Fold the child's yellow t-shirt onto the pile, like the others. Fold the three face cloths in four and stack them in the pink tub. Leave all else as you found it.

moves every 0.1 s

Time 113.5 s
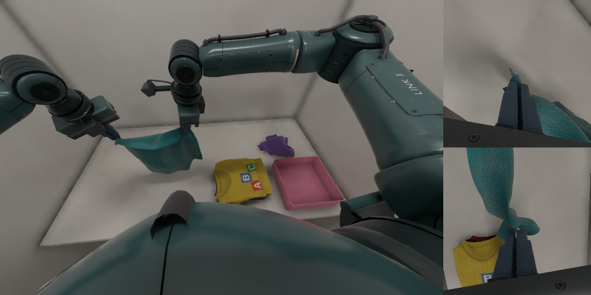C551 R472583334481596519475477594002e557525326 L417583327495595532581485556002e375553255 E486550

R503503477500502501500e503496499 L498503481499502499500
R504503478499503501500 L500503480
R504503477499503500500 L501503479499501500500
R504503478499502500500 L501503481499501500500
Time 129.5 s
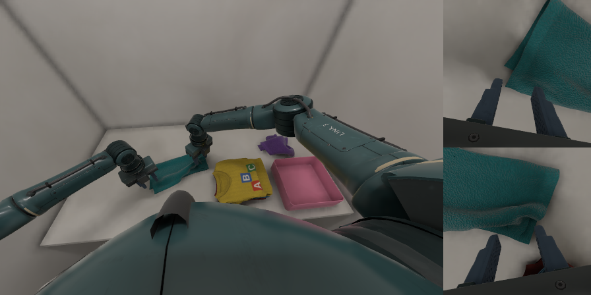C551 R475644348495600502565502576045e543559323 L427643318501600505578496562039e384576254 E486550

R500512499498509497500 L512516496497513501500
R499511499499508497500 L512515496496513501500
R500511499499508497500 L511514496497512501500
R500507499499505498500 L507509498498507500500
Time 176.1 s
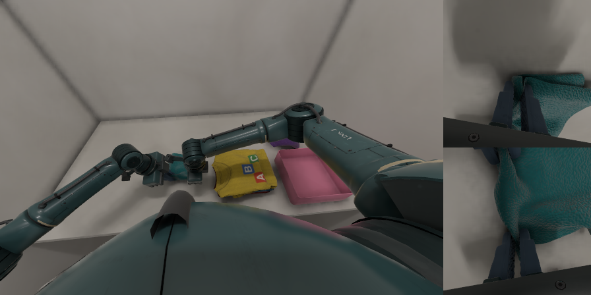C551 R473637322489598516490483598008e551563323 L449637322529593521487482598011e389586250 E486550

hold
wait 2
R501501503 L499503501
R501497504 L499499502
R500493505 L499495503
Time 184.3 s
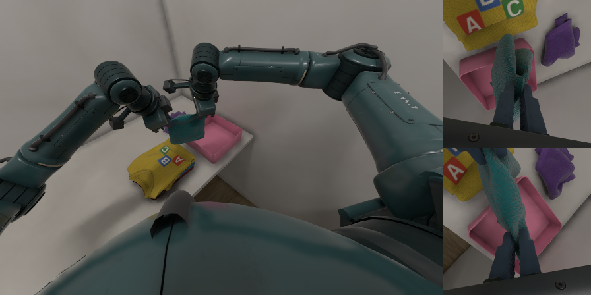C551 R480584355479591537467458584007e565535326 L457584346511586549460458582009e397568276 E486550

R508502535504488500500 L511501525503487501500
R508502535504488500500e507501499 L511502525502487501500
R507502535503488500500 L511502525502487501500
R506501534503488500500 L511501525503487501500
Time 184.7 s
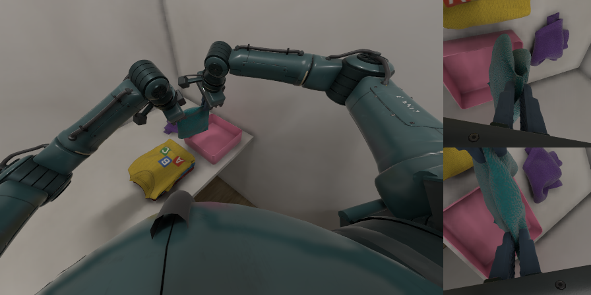C551 R483586370473589536453455576007e569537325 L462586357500585553446455572009e407568283 E486550

R506502533503488500500 L511502524503487501500
R506501532503489501500 L511502523503488501500
R506501530503489501500 L511501522502489501500
R505501527503490500500 L510501520502489500500
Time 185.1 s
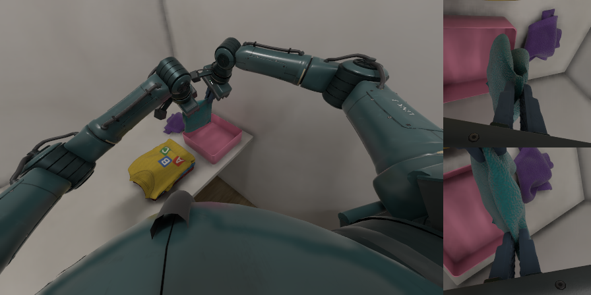C551 R485586383466588534442452566007e568540325 L467586366489583554436453560009e418565289 E486550

R504502524503491500500 L509501518502490500500
R503501521503492500500 L507501516502492501500
R503500517502494500500 L506501513501494501500
R503502513502496500500 L505503510501495500500
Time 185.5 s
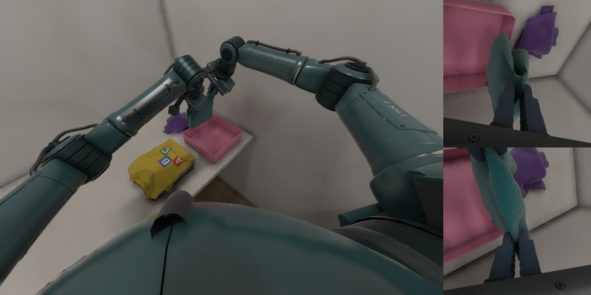C551 R486587391462587532436450558007e565542326 L470587373483582554430451552009e427563292 E486550

R502511507502497501500 L502511505502497501500
R501520503503499502500 L501520501502498502500
R501524500503500502500 L501525499502499502500
R502524499503500502500 L501524498502499502500
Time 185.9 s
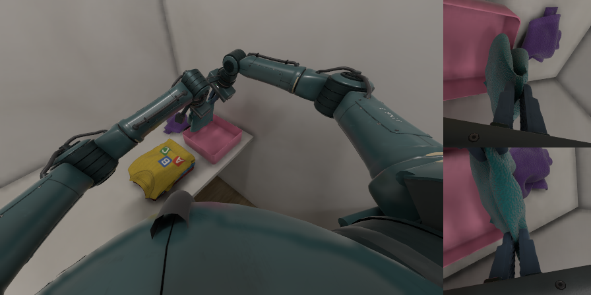C551 R487595392459585534436447556007e566546325 L471595374479580556431447549009e429566292 E486550

R502522498503500503500e509510498 L502522497503499502500
R503520498503500503500e511508497 L502520497503499503500
R504518498503500502500 L503519497503499503500
R504516498503500502500 L503516497502499503500
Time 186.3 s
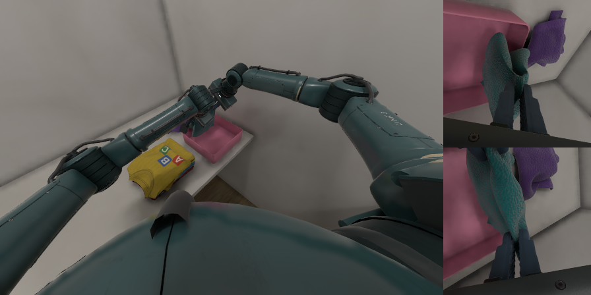C551 R488602391456582538438442554007e570549324 L472602372476577559432443546009e430570290 E486550

R505515496502500503500 L504515495502499502500
R506513496502500503500 L505513495502499502500
R507512495503500502500 L506513494502499502500
R507510495503500502500 L506511494502499503500
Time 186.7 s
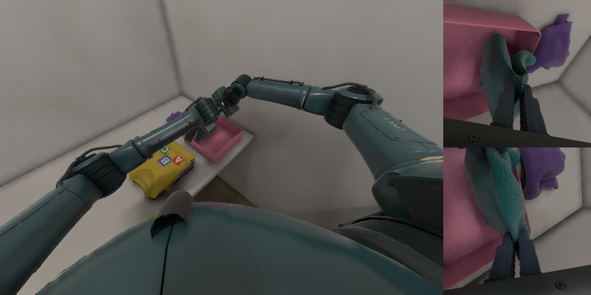C551 R490608389453579540440439552007e574553323 L474608370473575561433440544009e432573289 E486550

R505506496 L504506495
R502502499 L502502498
hold
hold
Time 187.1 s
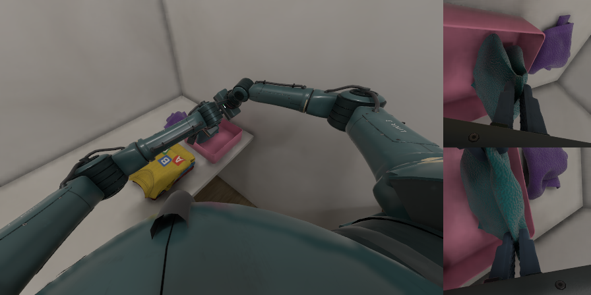C551 R491609388453578540441438552007e576554322 L475609370472574561434439544009e433574289 E486550

hold
hold
hold
hold
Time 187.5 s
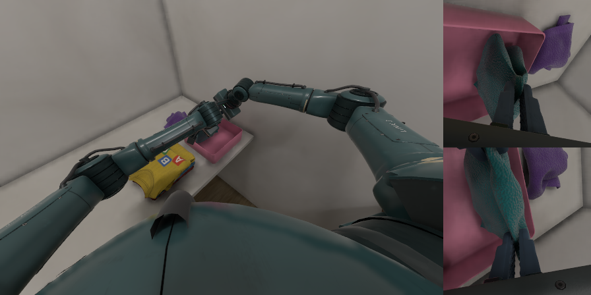C551 R491609388453578540441438552007e576554322 L475609370472574561434439544009e433574289 E486550

hold
R504504497501500501500 L503504496501500501500
R508508494502500502500 L507508493502500502500
R510510493503500502500 L509510492503499502500
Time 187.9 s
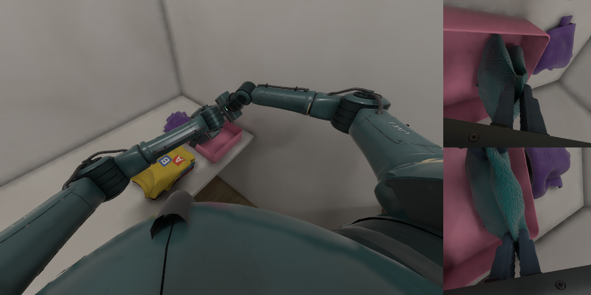C551 R493611387451577541442436551007e579555321 L477611368471573563435437543009e433575288 E486550

R509510493503500502500 L509509492503499502500e506503499
R509511493502500502500 L508510492502499502500
R509511493502500502500 L507511493502499503500
R508511494502500502500 L508512493
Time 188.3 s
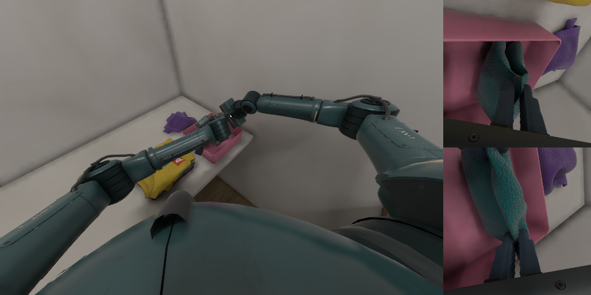C551 R496615384450575543444434549007e584557318 L480615365469570564436434540009e436577287 E486550

R508511494502500502500 L508511493501500502500
R508511494502500502500 L507511493502500502500
R508511494502500502500 L507510493502499502500
R508510494502500502500 L508509493502499502500
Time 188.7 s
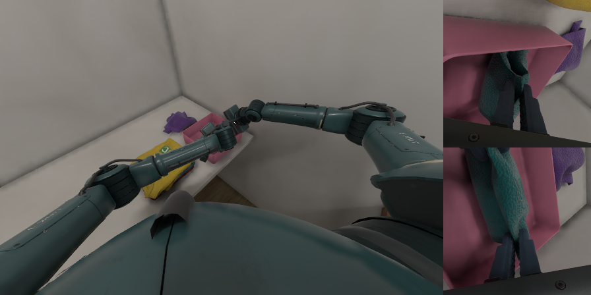C551 R499620381448572545445431548007e588560316 L483620363467568566438432539009e439580286 E486550

R508508494502500502500 L508509493
R508508494 L507508493501500501500
R508507494 L506507493
R508507494 L507507493
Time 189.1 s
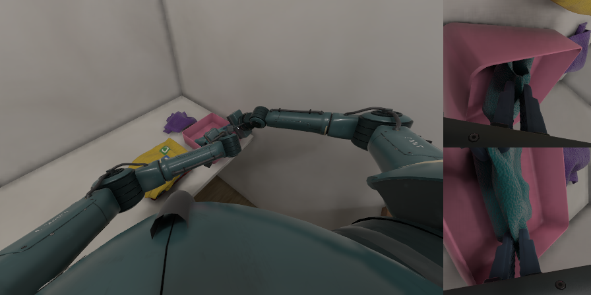C551 R503624378446571546446430547007e591561313 L487624359466567566438431538009e441582285 E486550

R508506495 L507507494
R507506495 L507506494
R506505495 L506504494
R504503497 L503502496
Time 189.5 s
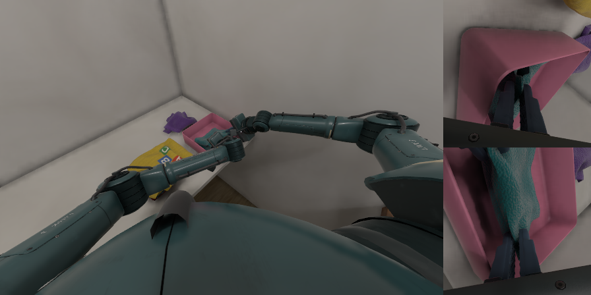C551 R506626376446571546446430547007e594562311 L490626357466567566438431538009e443583284 E486550

L501501498
hold
hold
R497501504 L496501503
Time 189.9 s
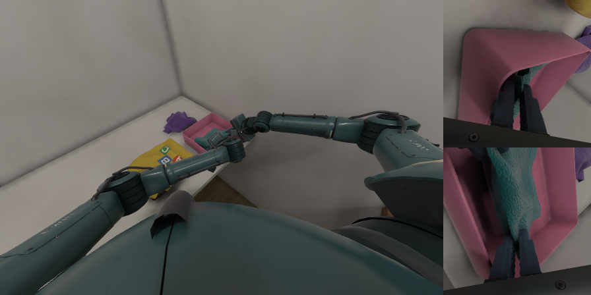C551 R506626376446571546446430547007e594562311 L490626357466567566438431538009e443583284 E486550

R494502506 L493501505
R494502506 L493502506
R497501505501500500505 L495501504
hold
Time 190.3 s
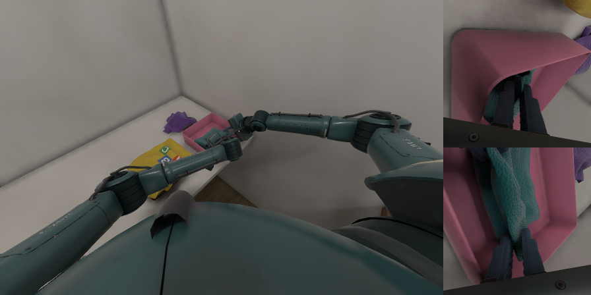C551 R504627378446571546446429546013e592563312 L488627359466567566439431538009e442583284 E486550

R500500501501500500505 L498500501500499501508
R500500500500500500500 L499500500
hold
R499499500500500500497 L501499500
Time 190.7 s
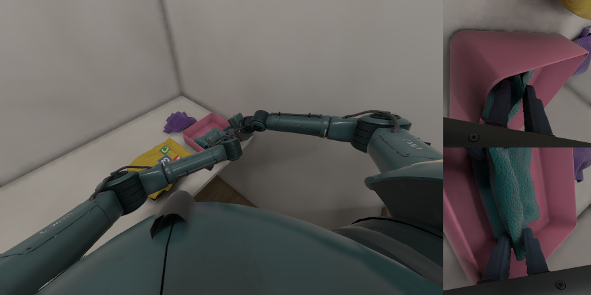C551 R504627378446571546446429546016e592563312 L487627359465566566439430538017e443583284 E486550

hold
hold
R500500500500500500511 L500500500500500500509
hold
L500499500
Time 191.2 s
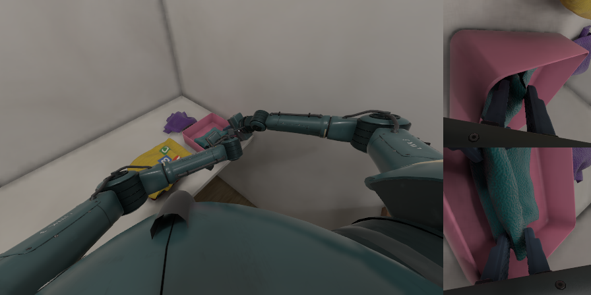C551 R504627378446571546446429546025e591563312 L487627359465566566439430537026e443583284 E486550

hold
R501499500
R502497498 L502497498
R505494496 L504494495
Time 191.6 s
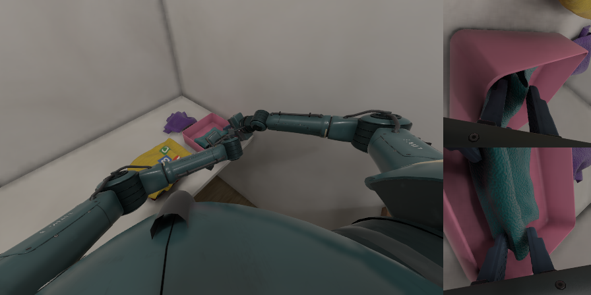C551 R504626378446571546446429546026e592563312 L488626359465566566439430538026e443583284 E486550

R507490494 L506490492
R508486492 L506486490
R507484493 L505484491
R506484495 L503484492500500499500e496495504
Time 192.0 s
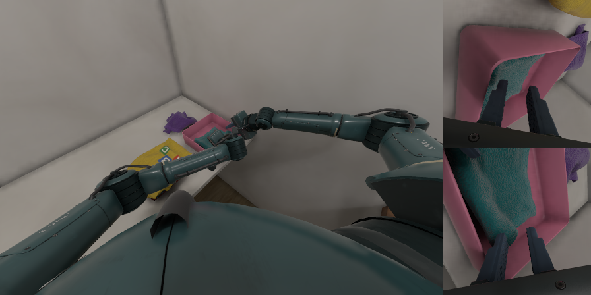C551 R507621375446571546446429546026e597560310 L490621355465566566439430538026e443582284 E486550

R503485496497501499500 L500485493498500498500
R500485497495502497503 L497487493496500497503
R497484496494503497500 L495486493495500496500
R495484495494503497505 L492486493494500496500
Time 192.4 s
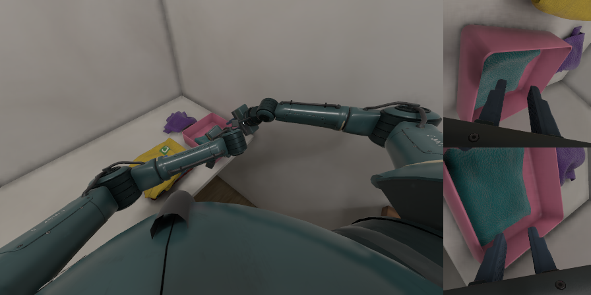C551 R508615374449574544445433550029e598556311 L490615352468570564436434540029e439581285 E486550

R494484494494503496500 L490485492494501496500
R493483493494503496500 L489485491494501496504
R491482492493503497500e491487509 L487484490494500497500
R489481491493503497503 L485484490495500497500
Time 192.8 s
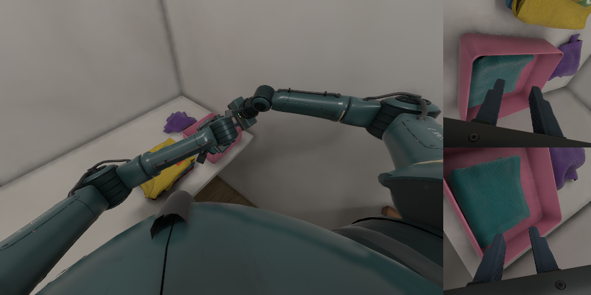C551 R505607370456581538445442560031e595552314 L485607348473578557433443547033e433580286 E486550

R487480491494503496500 L483483490495500496500
R485479491494503496500 L480482490494500496503
R483479492494503497500 L479482491494500496500
R483479493494503497500 L479482492495500497500
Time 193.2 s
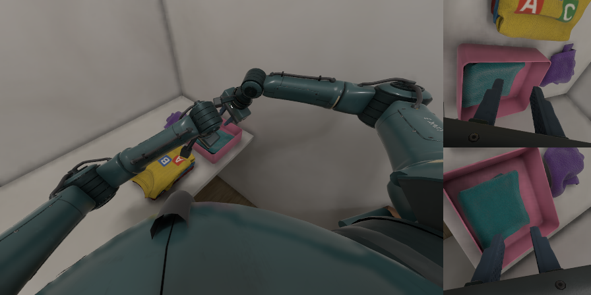C551 R499598367462587533445450567034e588547318 L476600344478584550430451551036e425578285 E486550

R489487495496502498500 L486489495497500498500
hold
hold
hold
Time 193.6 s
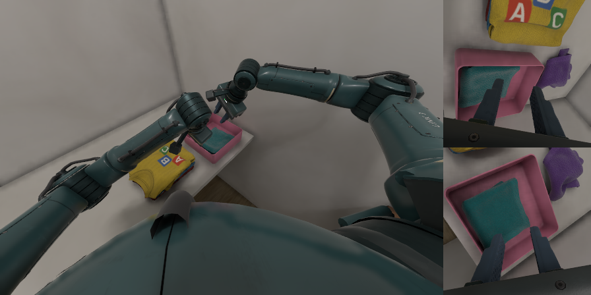C551 R496594365464588530445454570034e585545320 L473597342480585548429453553036e422578284 E486550

L500500500
hold
R499501501499504500503 L498499500500501499500
R499503501496511501500 L493499500499501497500
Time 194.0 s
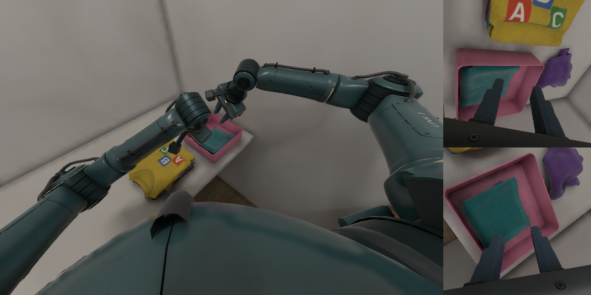C551 R496595366465589531448455573037e585545320 L472597342481586548429454553036e422578284 E486550

R498504501494517501500 L489499500499501495500
R497504501494519501500 L488498501500501495500
R497504501494518501500 L489498500500501495503
R498505501494518502500 L489498500499501495500
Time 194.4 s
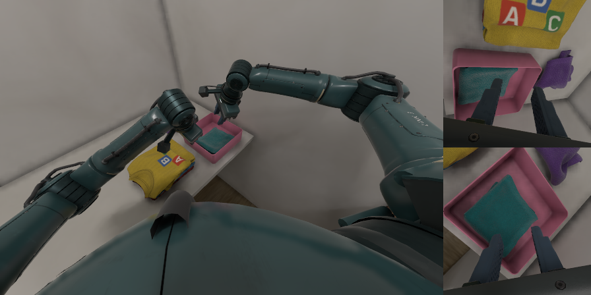C551 R495596366471591531468460586037e581546322 L468596342487587548427459554039e416579281 E486550

R499505502494518502500 L488498500499501495500
R498504501493519501500 L488498501500502495500e485499493
R497504501493519501503 L489498501500502495500
R497504500494518501500 L489498501499501495500
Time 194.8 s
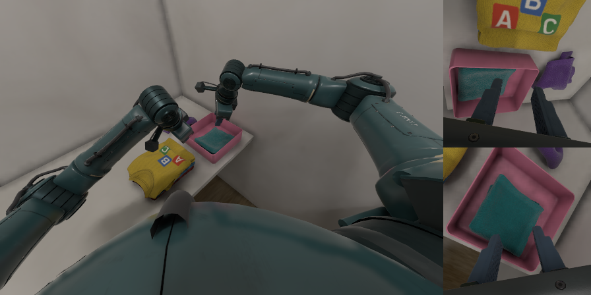C551 R494598367479593529497470595040e576547323 L463595343496588547425466557039e411579278 E486550

R499505500494518502500e491498503 L489498500499501495500
R498504500494518502500e490499503 L489498500500501495500
R498504501494518501500e488502503 L488499500500501496503
R497504501494518501500e490502502 L489498500499501495500
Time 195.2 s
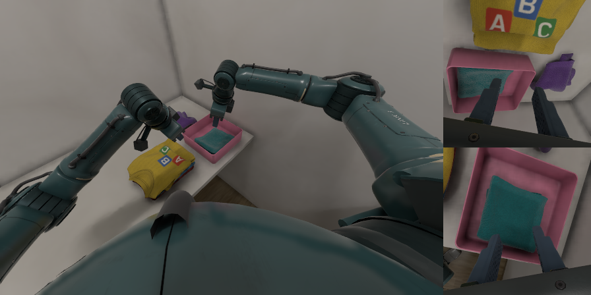C551 R493600367484595526524478595040e572547324 L458594343503588547424472558042e406580275 E486550

R498505501494518501500 L489498500499501495500
R498505500494518501500 L489498500499501495500
R497504499494518502503 L489498500500502495500
R497504500493518502500 L489498500500502495500
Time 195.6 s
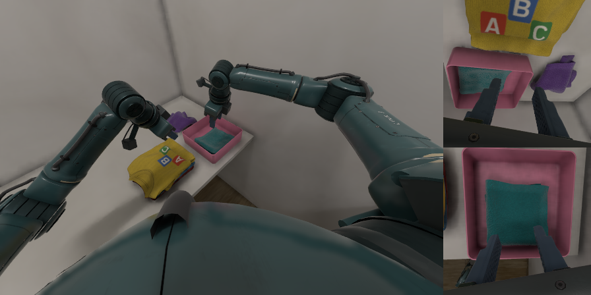C551 R492602367488597520549488586043e568549325 L453593343511588546423478560042e402580271 E486550

R498504500493519502500 L489498501500501495500
R498504500494518501500 L489498501499501495500
R497504500494518501500 L489498500499501495503
R497504500494518501500 L488498500499501495500
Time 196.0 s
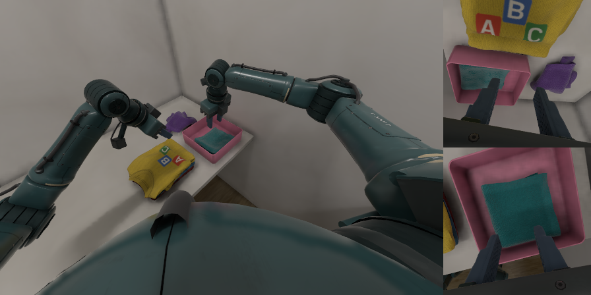C551 R491604367492599514571496570043e563550325 L448592343518588545422485561045e398581268 E486550

R498503500495514501500 L491498500500501497500
R499502500498507501500 L496499500
hold
R500500500500500500500 L500500500
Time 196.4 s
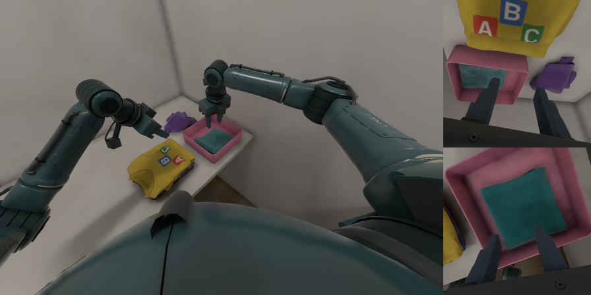C551 R490605367492599512577499563043e561551325 L447592343520587545423486562045e396581266 E486550

hold
hold
hold
B504499505
B513498518
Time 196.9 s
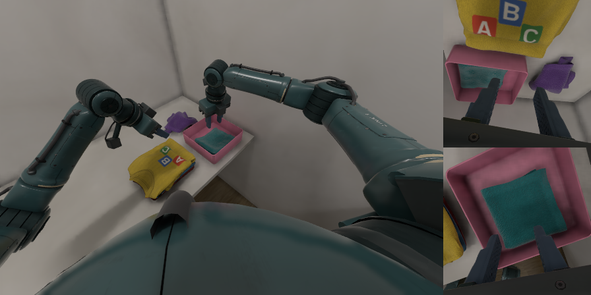C551 R490604367492599512577499563043e562551325 L446592343520587545423486562045e397581266 E486550

B527496536
B539494552
L499502502499500499500 B545493560
R500501501 B545493560
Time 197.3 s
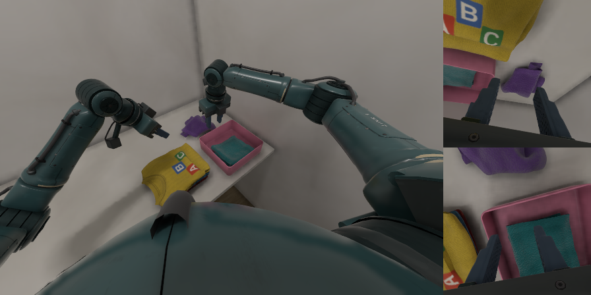C551 R490605367492599511577499563043e564551321 L446592343520587544422487562045e397581266 E486550

B541494554
B530496540
B515498521
hold
